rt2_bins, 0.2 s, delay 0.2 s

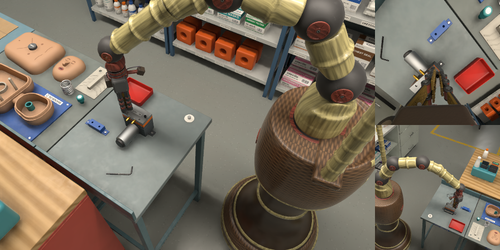R 712 125 114, 1 0 -100, 64 -77 1, 8. Base. Camera 198 716 1017, 23 -54 -81, -92 -39 -1

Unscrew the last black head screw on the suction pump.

0 126 128 128 128 127 218 245 128 128 128
